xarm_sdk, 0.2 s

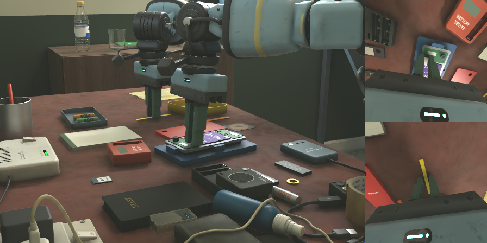R 573 -264 16, 0 0 -100, 18 -98 0, 16. L 603 49 42, 8 2 -100, 19 -98 0, 11. Camera 954 828 300, -37 -89 -26, -92 39 0
right.set_servo_cartesian([572.5, -263.7, 15.9, 179.8, 0.0, 10.4])
right.set_gripper_position(122)
left.set_servo_cartesian([603.4, 49.3, 42.1, -180.0, -4.7, 11.1])
left.set_gripper_position(87)

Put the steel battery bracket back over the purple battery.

right.set_servo_cartesian([572.5, -263.7, 10.9, 179.8, -0.1, 10.4])
left.set_servo_cartesian([603.4, 49.3, 40.1, -179.9, -4.8, 11.1])
left.set_gripper_position(195)
